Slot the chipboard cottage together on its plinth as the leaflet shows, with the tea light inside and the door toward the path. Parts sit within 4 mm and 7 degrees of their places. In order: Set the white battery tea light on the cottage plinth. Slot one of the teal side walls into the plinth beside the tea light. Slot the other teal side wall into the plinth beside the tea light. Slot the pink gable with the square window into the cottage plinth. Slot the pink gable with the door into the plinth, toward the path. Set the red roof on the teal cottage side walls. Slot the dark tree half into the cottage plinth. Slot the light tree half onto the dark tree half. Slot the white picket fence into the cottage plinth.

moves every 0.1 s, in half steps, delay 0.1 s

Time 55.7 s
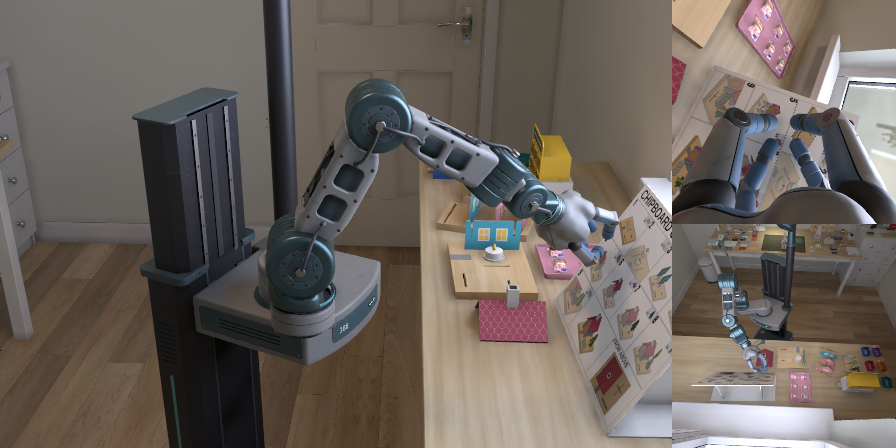C525 R615671595566557549575443466030t500476658i524500658m500525658r475500657e511597550

B500500572
B500500569
B499500564
B499500559
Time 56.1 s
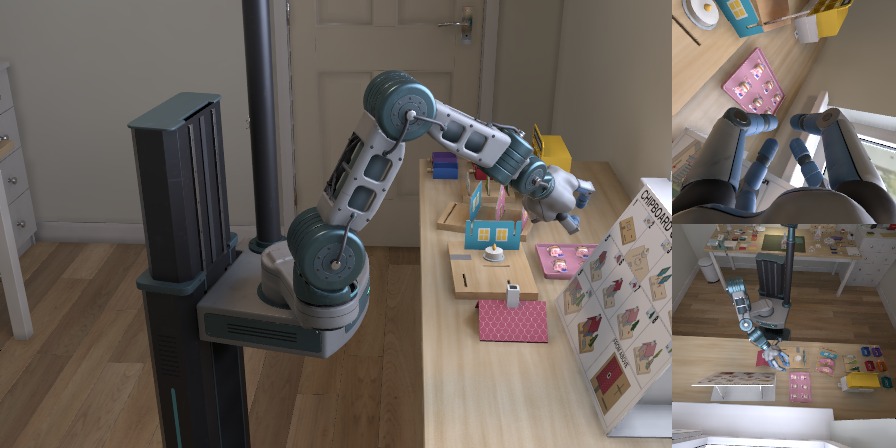C525 R612671629554557562580443483030t500476658i524500658m500525658r475500657e521597563

B500500555
R502500499 B500500550
B499500545
B499500539
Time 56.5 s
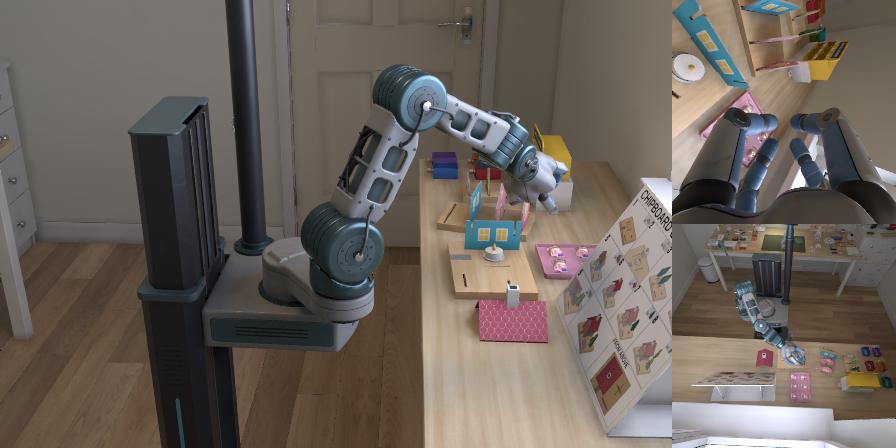C525 R605671653543557570582443497030t500476658i524500658m500525658r475500657e526597573

R500500497 B500500533
B500500527
B500500521
B500500515
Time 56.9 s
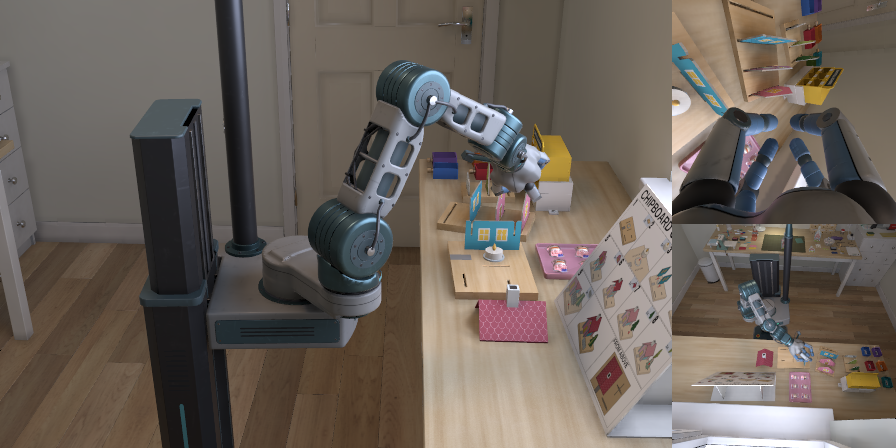C525 R599671667536557574582443505030t500476658i524500658m500525658r475500657e528597580

R502500499 B500500509
hold
hold
R496502511 B500500500
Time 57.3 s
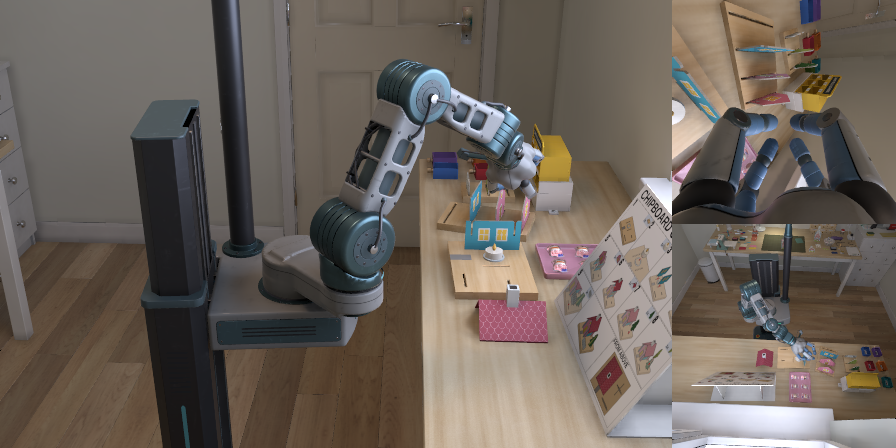C525 R597671670534557575582443507030t500476658i524500658m500525658r475500657e529597582

R492506525
R484512543500498500500
R480514557
R476518573499498498500
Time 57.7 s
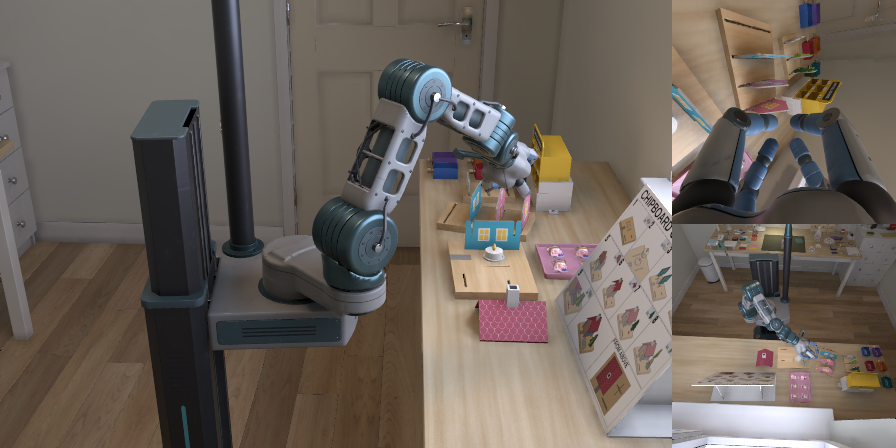C525 R595673676533557575582443507030t500476658i524500658m500525658r475500657e529597585

R470522588
R467526594499498498500
R469524590
R472526581502498499500
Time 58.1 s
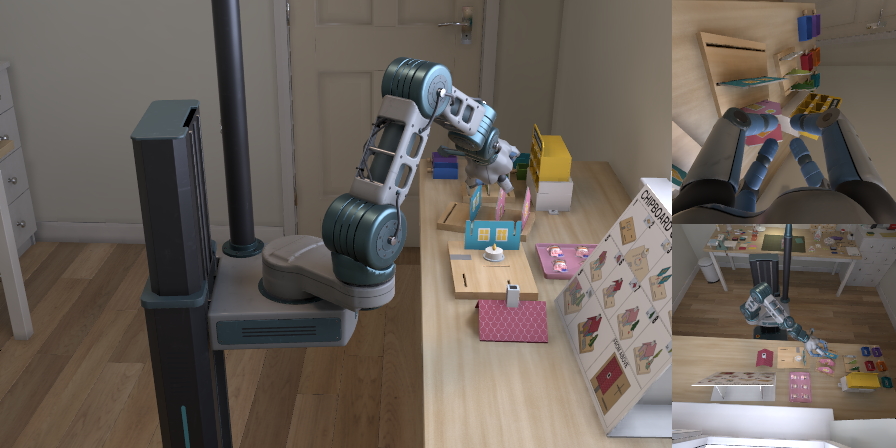C525 R589678694532558575581442509030t500476658i524500658m500525658r475500657e532599597

R474528572502496499500
R480528557
R485526539
R491520523499500498500
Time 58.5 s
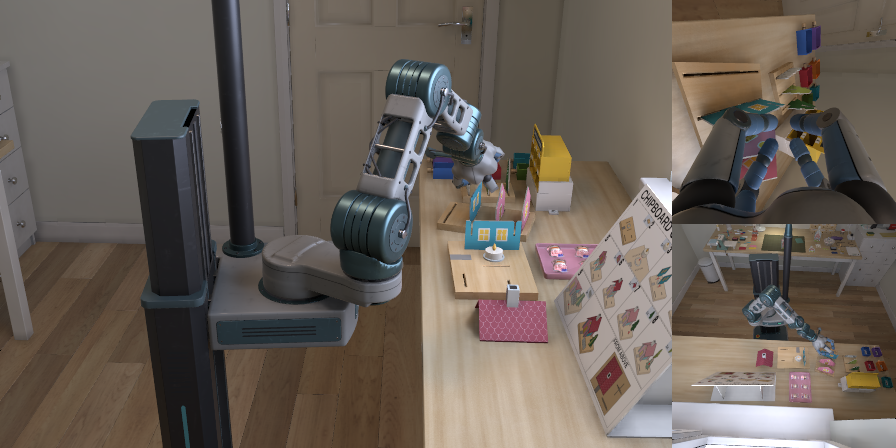C525 R584684708531557576581442511030t500476658i524500658m500525658r475500657e534603609

R495516512
R498512504
R498508501
hold
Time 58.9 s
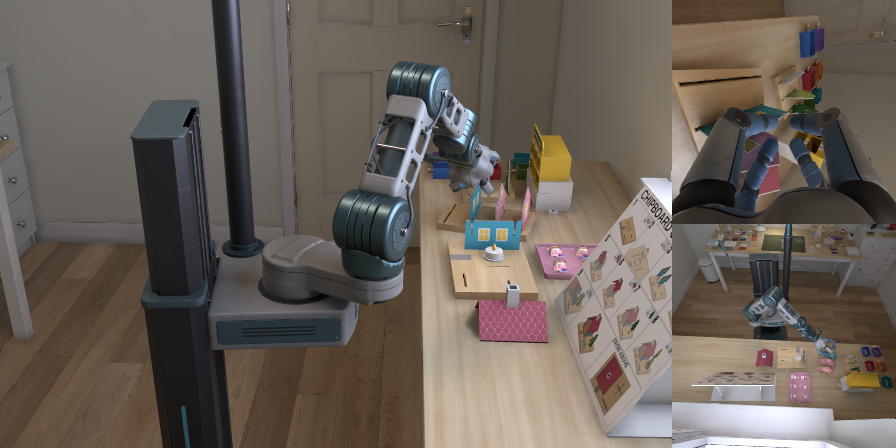C525 R583687711532557576580442511030t500476658i524500658m500525658r475500657e534604612

hold
R500500500
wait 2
R498508501
R498520501501500502500
R497536500
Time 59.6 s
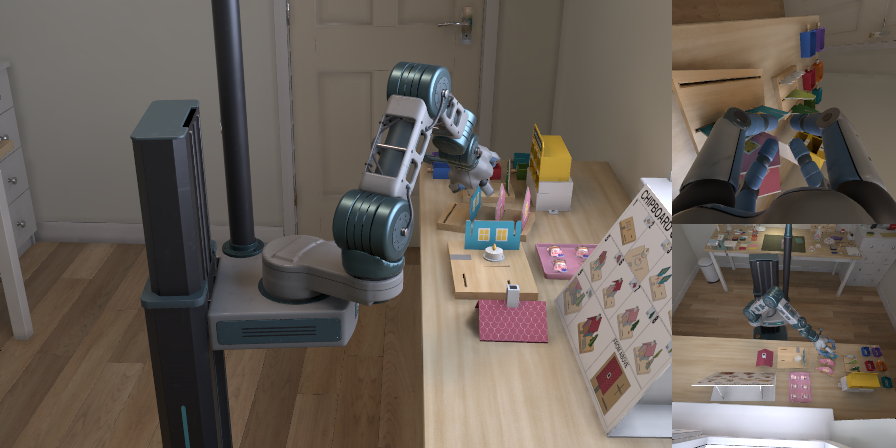C525 R583688711532557576580441511030t500476658i524500658m500525658r475500657e535605613

R499546498
R498542501
R500530500
R500518500
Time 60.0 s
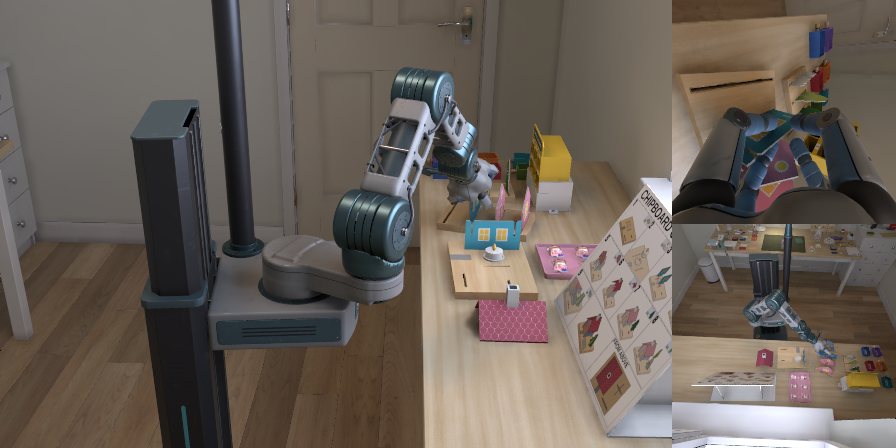C525 R582696711531557576581442511030t500476658i524500658m500525658r475500657e537608617

R499512498
R500504500
hold
hold
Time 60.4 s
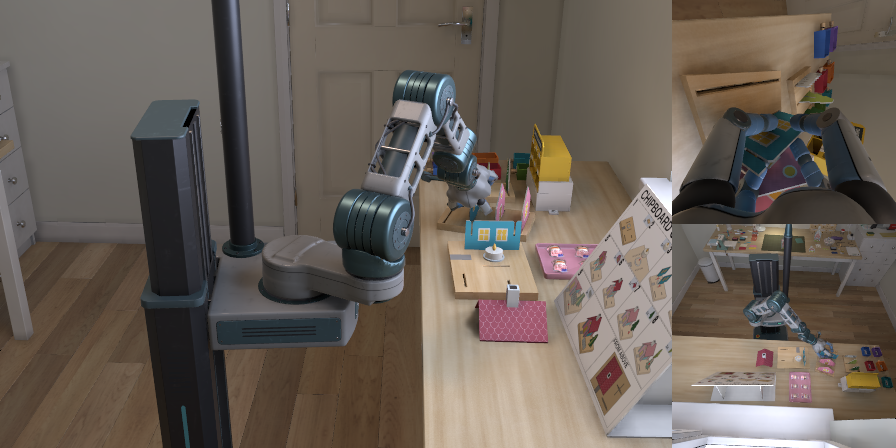C525 R582699711531557576581442510030t500476658i524500658m500525658r475500657e538610618

hold
Rt500505500i494500500m500495500r505500500
hold
Rt500506500i494500500m500495500r505500500
Rt500506500i494500500m500495500r505500500
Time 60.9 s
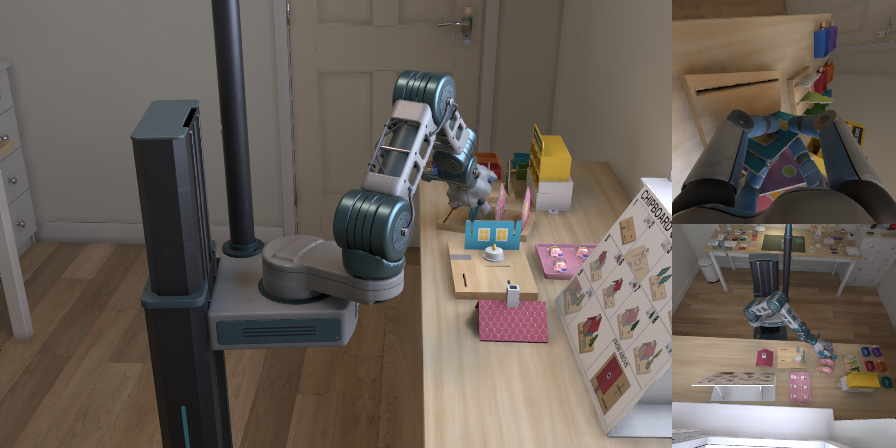C525 R582699711531557576581442510022t500480658i520500658m500521658r479500657e538610618

Rt500506500i494500500m500495500r505500500
Rt500506500i494500500m500495500r505500500
Rt500506500i494500500m500495500r505500500
Rt500506500i494500500m500494500r505500500
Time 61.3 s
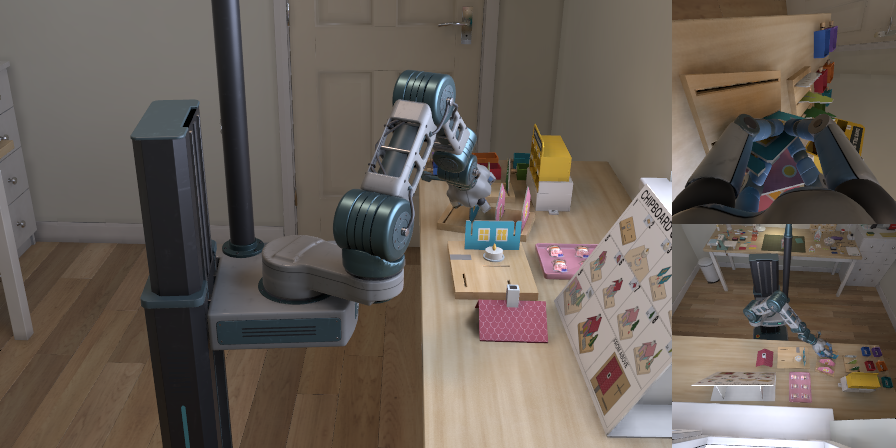C525 R582699711531557576581442510010t500487658i514500658m500516658r484500658e538610618

Rt500505497i493500496m500493496r506500497
Rt500513491i480500486m500480487r519500488
Rt500521485i469500476m500469477r530500478
Rt500522484i467500474m500468476r532500476
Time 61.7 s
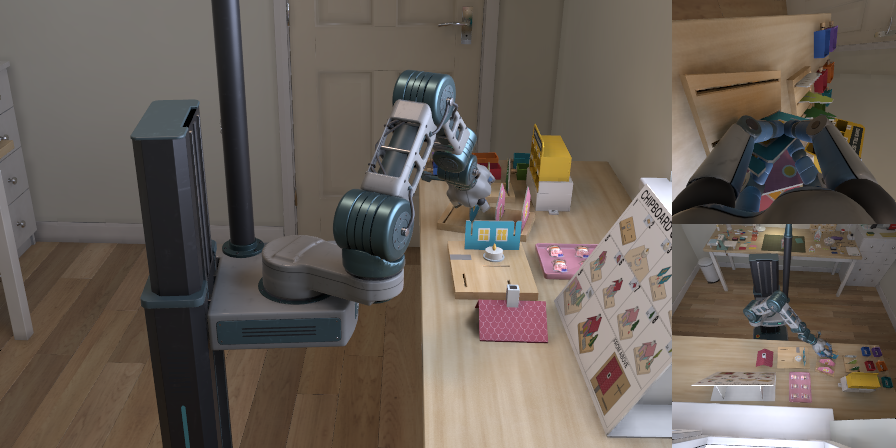C525 R582699711531557576581442510004t500489657i511500657m500513657r487500657e538610618

Rt500521486i468500476r531500478
R500492500m500469478r530500478
R500484500
R499470498
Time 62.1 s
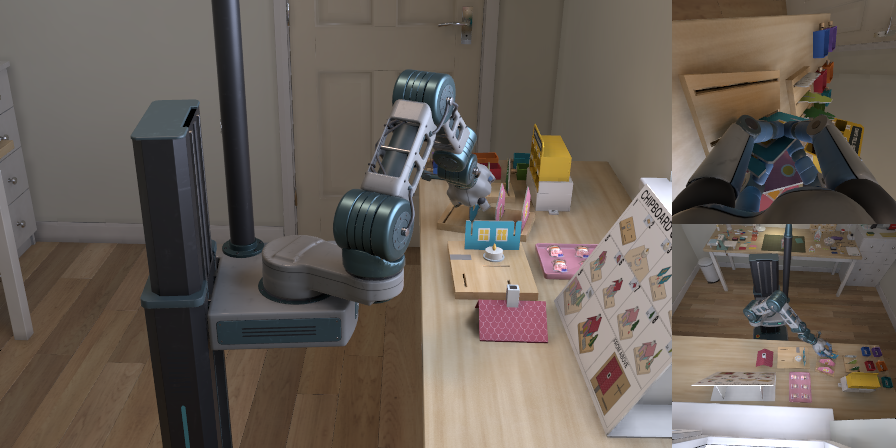C525 R582698711531557576581442510003t500490656i510500657m500512656r488500656e537610618

R500458494e485484476
R501442483e479478460
R498434467500502500500
R499434443500506500500
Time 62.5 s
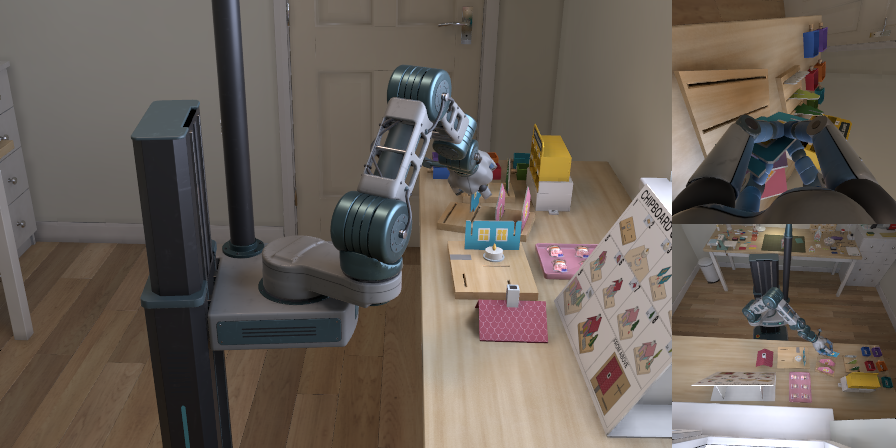C525 R583687709532557576581442510003t500490656i510500657m500512656r488500656e534606612

R498444423500512500500
R499454409500520500500
R498464405500528500500
R497476413498532501500
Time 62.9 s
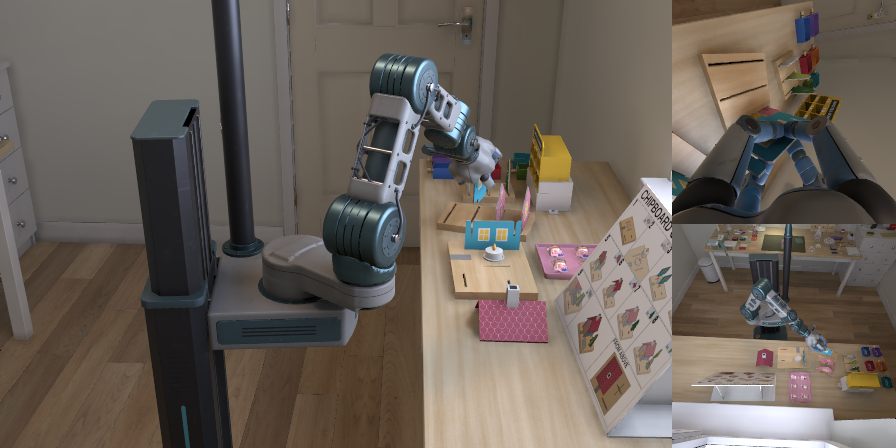C525 R582676692540557572581442501003t500490656i510500657m500512656r488500656e526597598

R498486423498536501500
R500492432500536500500
R499496438500538500500
R497498444497538500500
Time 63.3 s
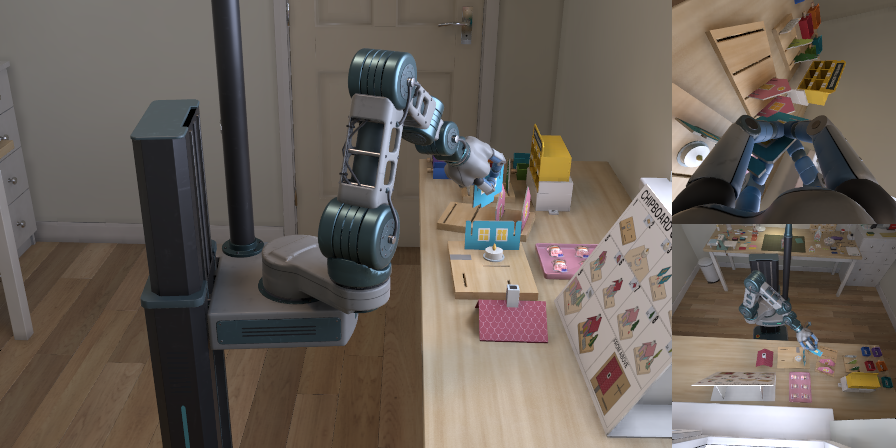C525 R582673676556557560579442480003t500490656i510500657m500512656r488500656e516593589

R499500449497538500500
R500504453500538500500
R499506456500538500500
R499510459499538498500e498504528
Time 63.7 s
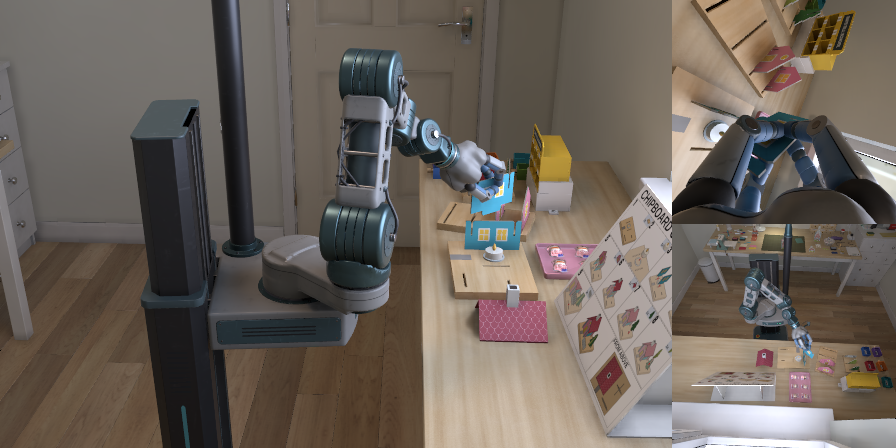C525 R582673664570558543572443460003t500490656i510500657m500512656r488500656e511592588

R500512460499538498500e503504537
R500516463499538498500e505506543
R497520463500538500500e506508550
R500528466500538500500e507512557
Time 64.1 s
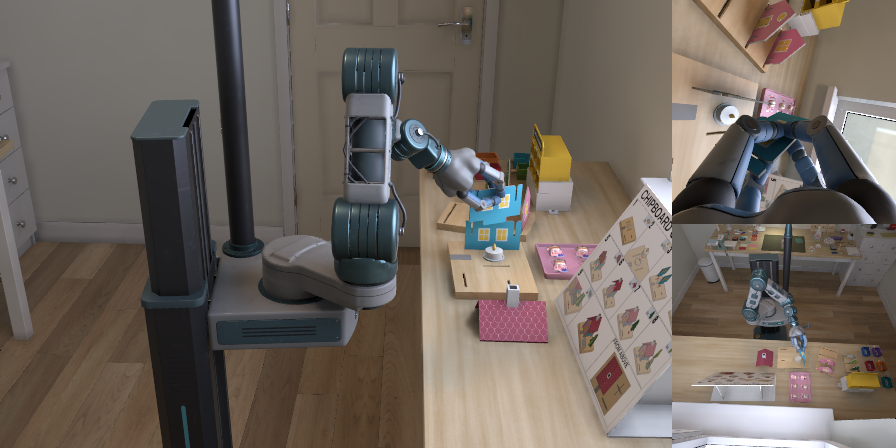C525 R582676656579558523559443443003t500490656i510500657m500512656r488500656e511593594

R501534467499538498500e506516566
R501542470499534498500
R499550474499530498500
R500552482499522498500
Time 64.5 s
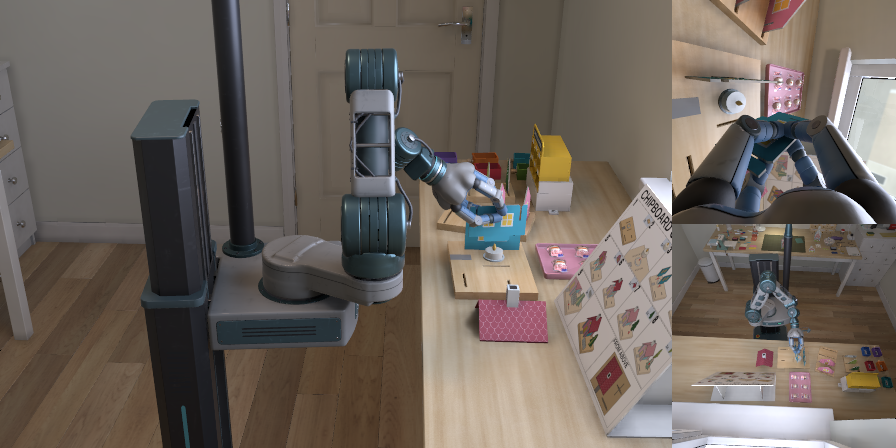C525 R582684648582557502542443430003t500490656i510500657m500512656r488500656e512596606

R499546490500514500500
R500536494
R500524497
R500514500500500500500
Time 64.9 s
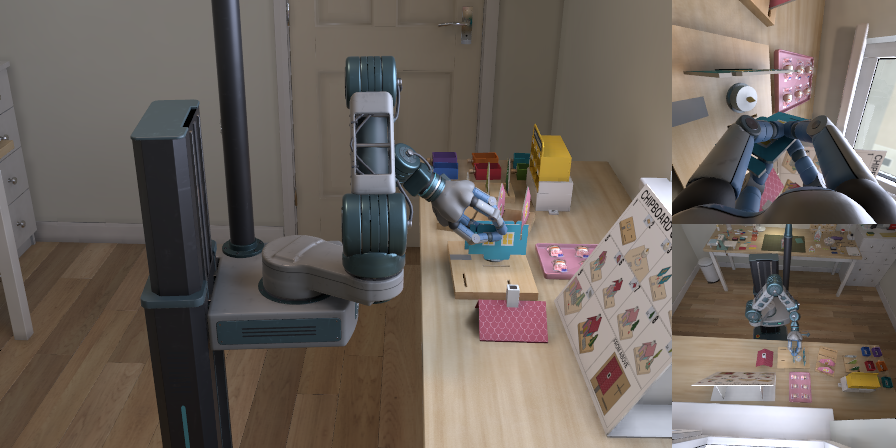C525 R582693646582557495535442426003t500490656i510500657m500512656r488500656e512602616

R498508501
R498504501
hold
hold
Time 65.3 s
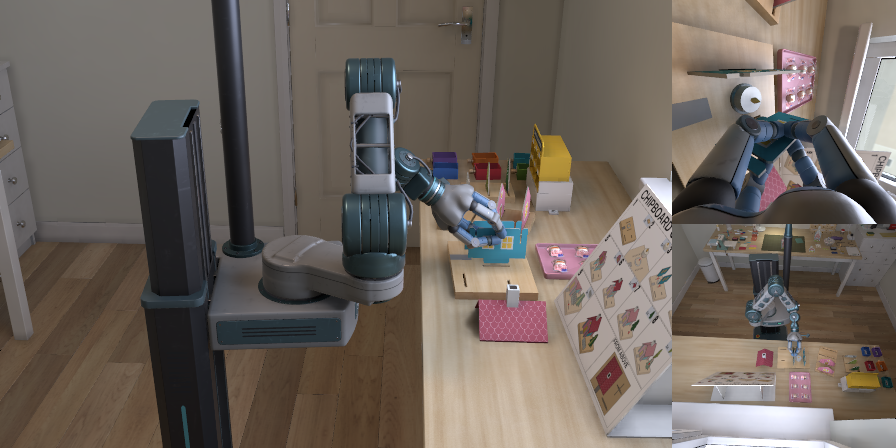C525 R582694646582557495535442426003t500490656i510500657m500512656r488500656e512603617

hold
R500502500
R499504498500500497500
R499506498e500500513
R500506500e503498513
R500508500e502500512
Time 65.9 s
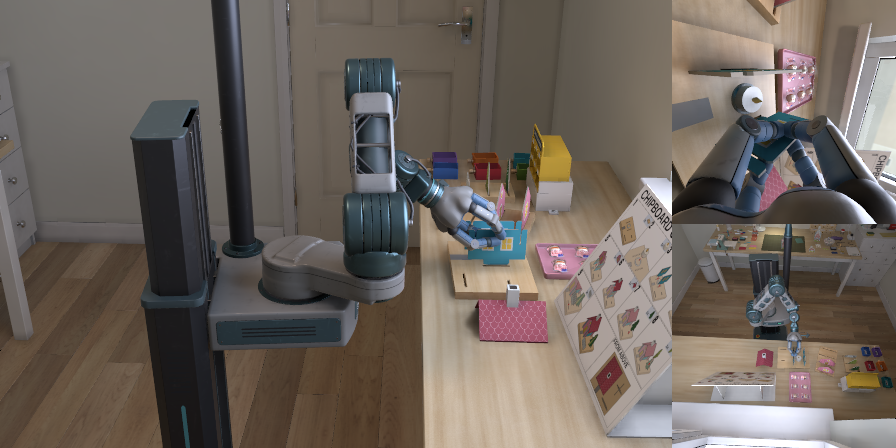C525 R582695646583556495535442426003t500490656i510500657m500512656r488500656e512603619

R500508497t500520487i468499476m501469478r530499478
R500508500
R500510500
R500510500i468499476m501470478r530499478
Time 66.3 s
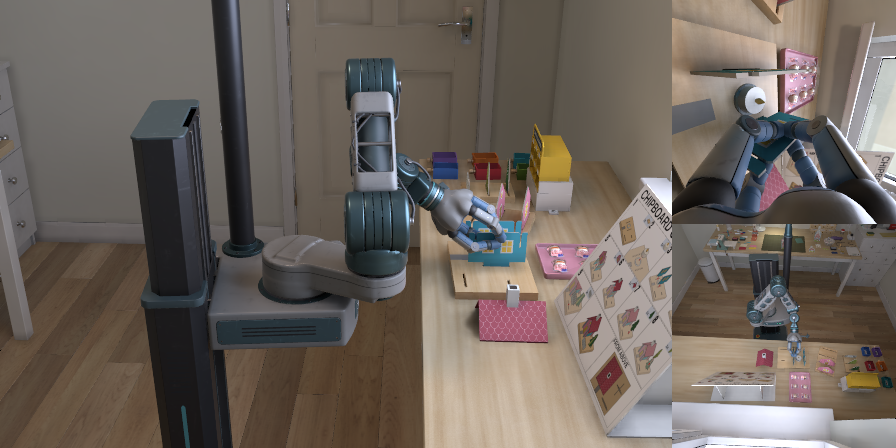C525 R582697646583556495535442426003t500490656i510500657m500512656r488500656e513604621

R500510500i468499476m501470478r530499478
R500510500i468499476m501469478r530499478
R500508500i468499476m501469478r530499478
R500504500i468499476m501469478r530499478
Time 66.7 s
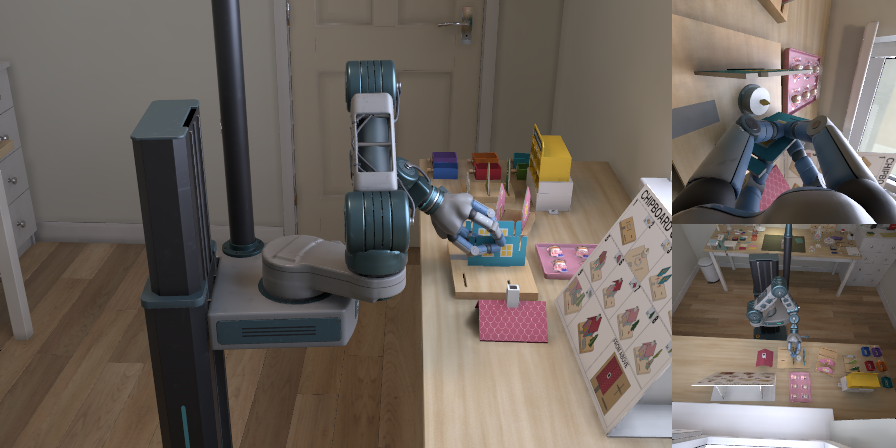C525 R582699646583556495535442426003t500490656i510500657m500512656r488500656e513605622

Ri468499476m501469478r530499478
Ri468499476m501469478r530499478
Ri468499476m501469478r530499478
Ri468499476m501469478r530498478
R500500500i468498476m501469478r530498478
Ri468498476m501469478r530498478
Ri468498476m501469478r530498478
Ri468498476m501469478r530498478
Rt500512493i479499487m501480488r519499488
R500502500t500502499i496500498m500497498r503500498
Rt500498500i502500500m500502500r498500500
R500504500t500497500i504500500m500504500r497500500
Rt500492500i509500500m500507500r492500500
Rt500487500i513500499m500512500r487500500
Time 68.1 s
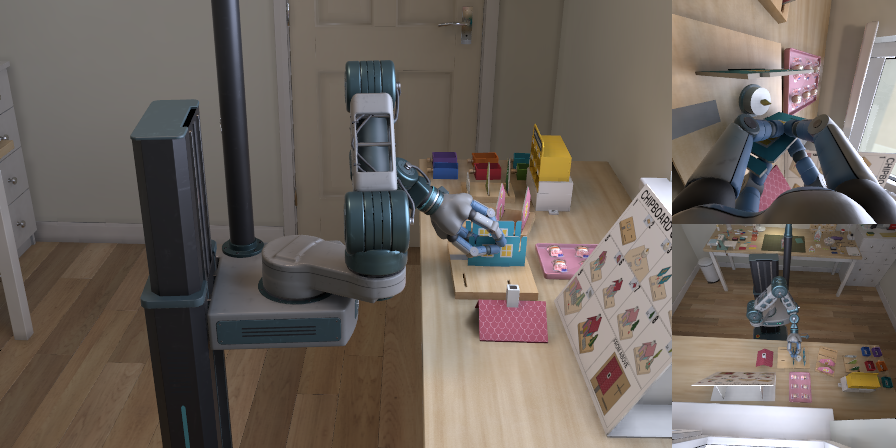C525 R582699646583556495535442426009t500487657i513500657m500515657r486500656e513605623

Ri511500500r489500501
Rt500494501i506500501m500505501r495500501
Rt500499501i501500501r500500501
hold
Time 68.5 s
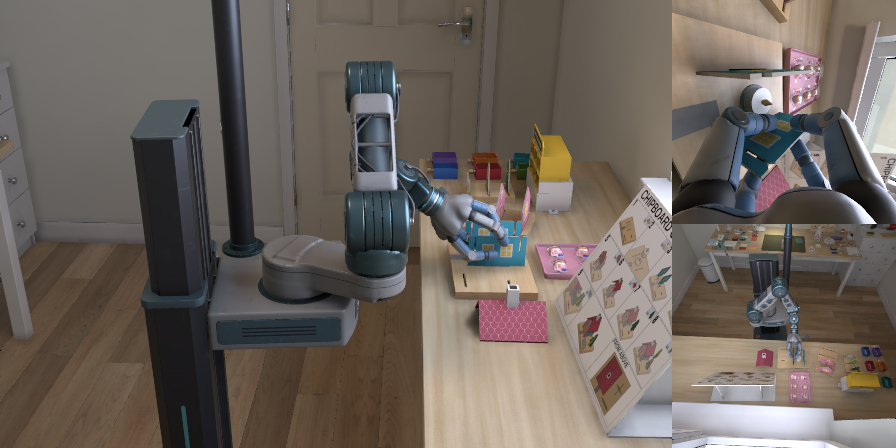C525 R582700646583556495535442426031t500475657i525500657m500525657r474500657e513605623

R500496500
R500492500
R500484500
R500470500
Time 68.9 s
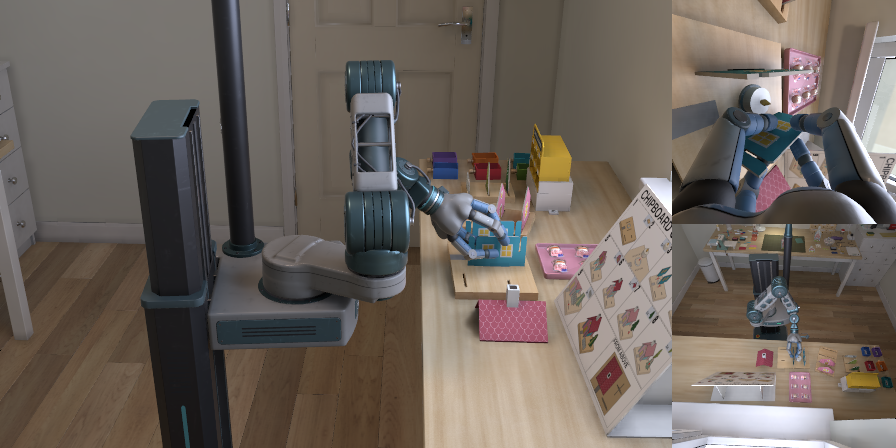C525 R582699646583556495535442426031t500475658i524500658m500525658r476500658e513605622

R501452502500498500500
R505436509500494503500
R512434521500486506500
R524446537500474506500
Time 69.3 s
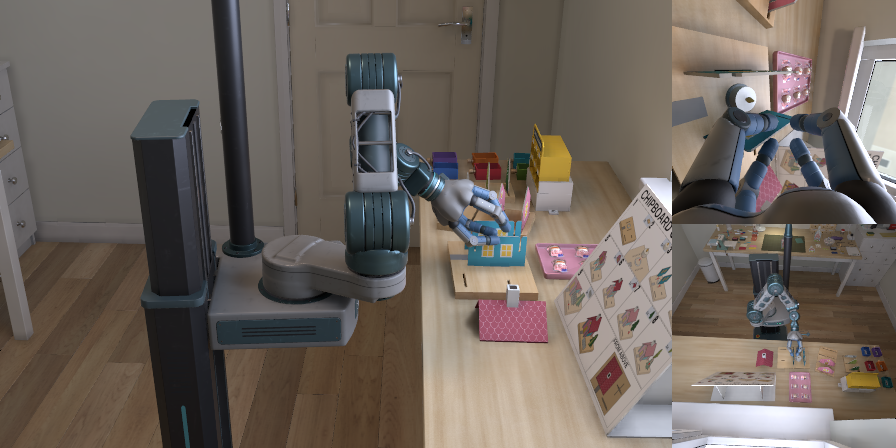C525 R582689647582557496537442427031t500475658i524500658m500525658r476500658e513599615

R530460548500464506500
R531472552499462508500
R531480552499462508500
R532486554498460507500
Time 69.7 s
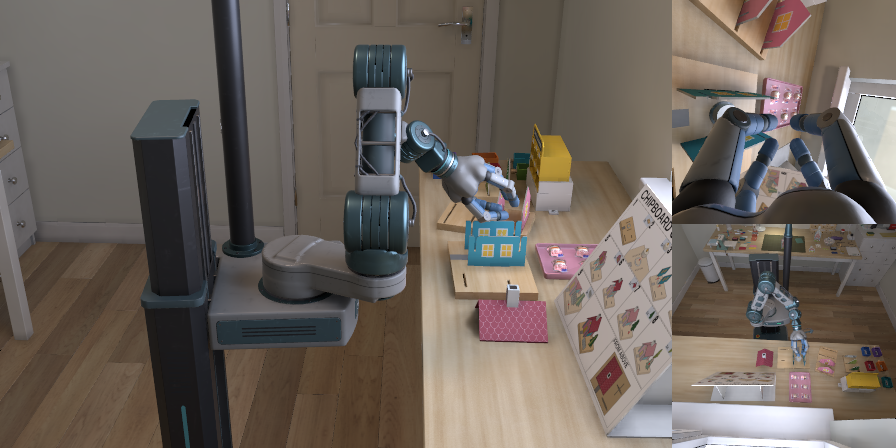C525 R588680656578561514555444438031t500475658i524500658m500525658r476500658e517594604

R532490554498460507500
R534492555498460507500
R534494555496460508500
R531496555496460508500
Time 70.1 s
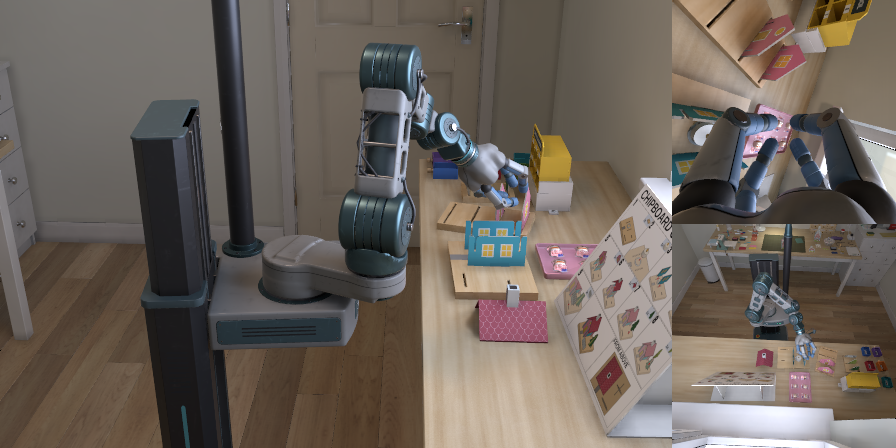C525 R595678669568565533573446458031t500475658i524500658m500525658r476500658e521593599

R531496555496460508500
R532498554496460508500
R534500555495460507500
R534502555494460505500
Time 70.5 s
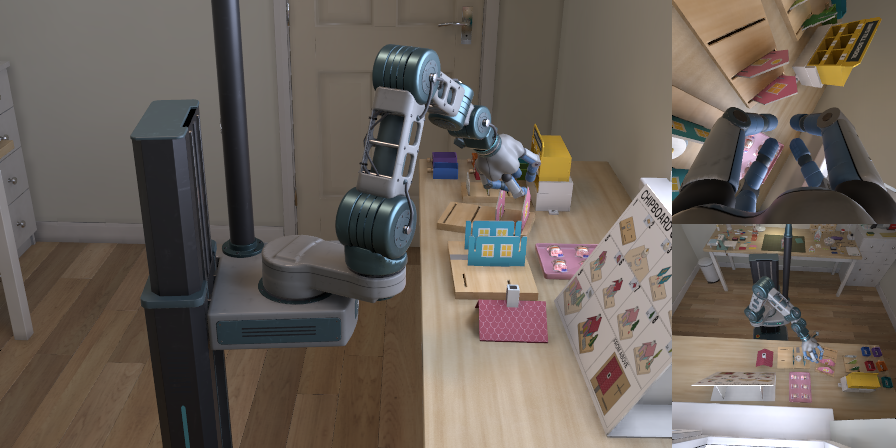C525 R601677681552570548584449482031t500475658i524500658m500525658r476500658e529594601

R532504554494462505500
R529508549495466507500
R525510542495470504500
R520510533497476503500
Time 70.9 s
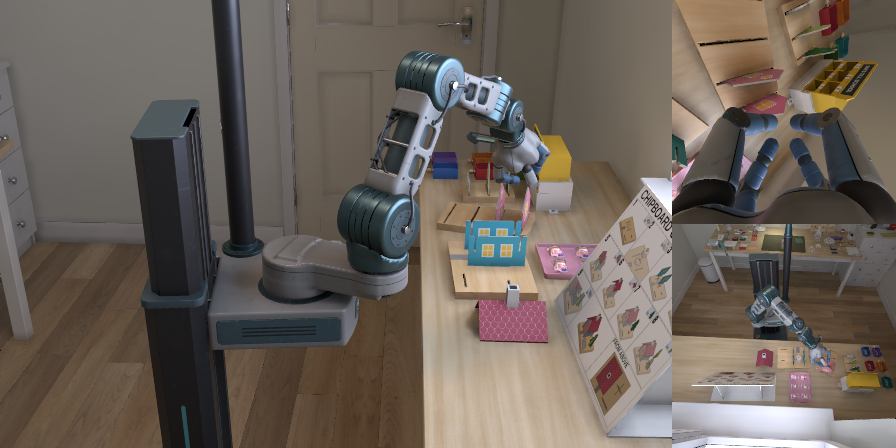C525 R607678692535575556588452508031t500475658i524500658m500525658r476500658e540599607

R515510524498482501500
R511512517498488501500
R506512510498492501500
R502508506
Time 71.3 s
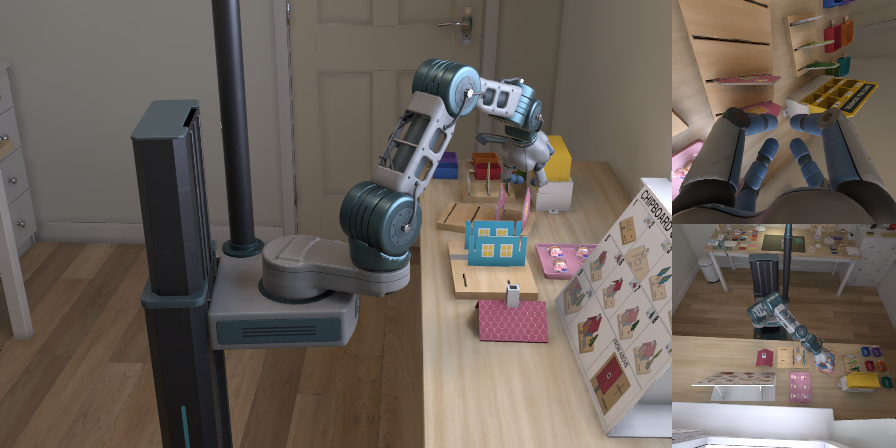C525 R611680698526576559586454522031t500475658i524500658m500525658r476500658e547604612

R501506502
hold
R500502500
hold
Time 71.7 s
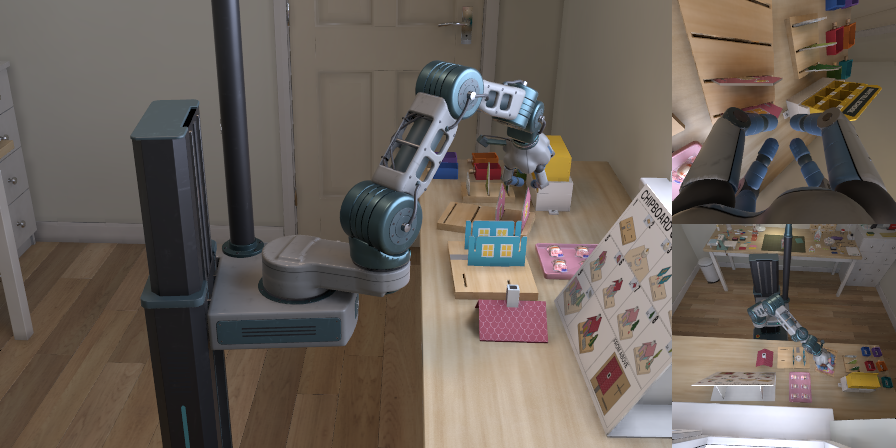C525 R611682699525577559586454523031t500475658i524500658m500525658r476500658e548605613

hold
hold
R499510498
R497520500
R498534501502498499500
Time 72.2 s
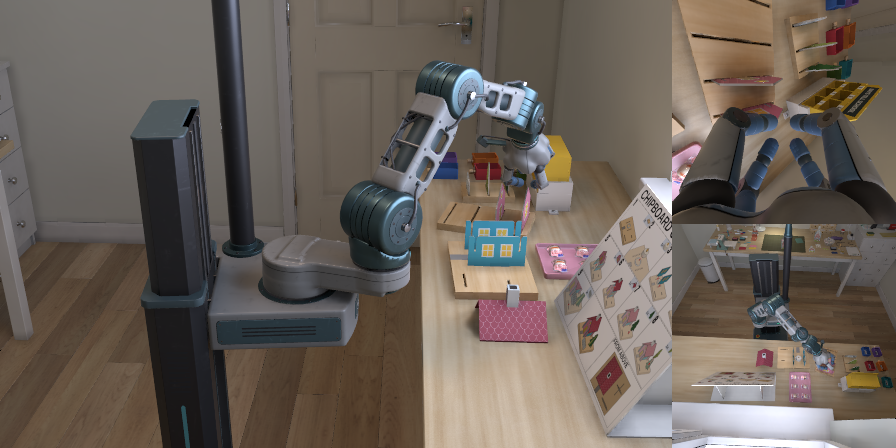C525 R611682699525577559586454523031t500475658i524500658m500525658r476500658e548605613

R498544501
R500542500500500500500
R500532500
R500518500
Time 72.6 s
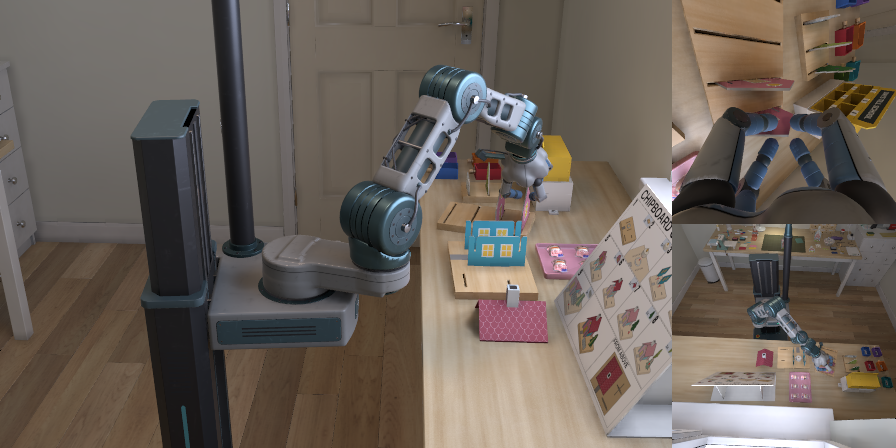C525 R611690699525576560586454523031t500475658i524500658m500525658r476500658e550608614

R500510500
hold
hold
hold
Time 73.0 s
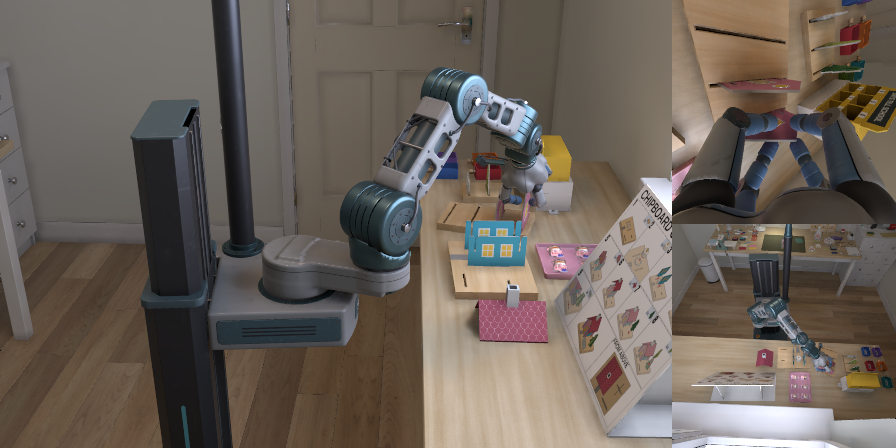C525 R611693699525576559586454523031t500475658i524500658m500525658r476500658e551609615

Rt500505500i495500500m500495500r505500500
hold
Rt500505500i495500500m500495500r505500500
Rt500505500i495500500m500494500r505500500
Rt500505500i495500500m500495500r505500500
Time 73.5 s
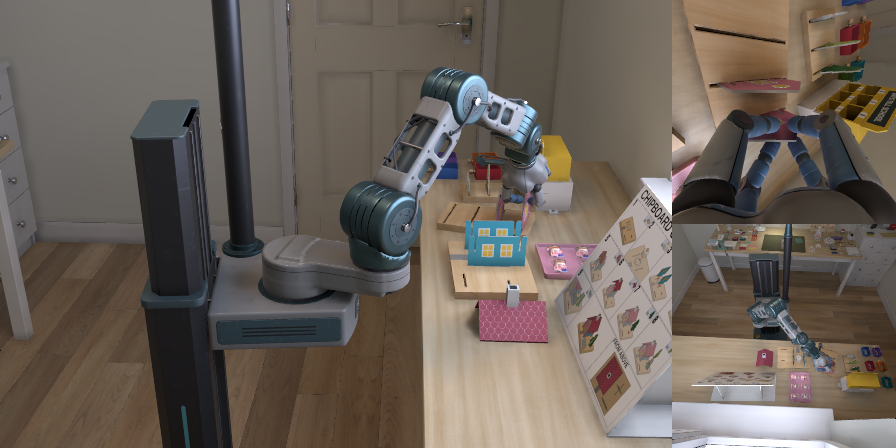C525 R611693699525576559586454523022t500480658i520500658m500520658r480500658e551609615

Rt500505500i495500500m500494500r505500500
Rt500505500i494500500m500494500r505500500
Rt500505500i494500500m500494500r505500500
Rt500501499i499500499m500498499r501500499
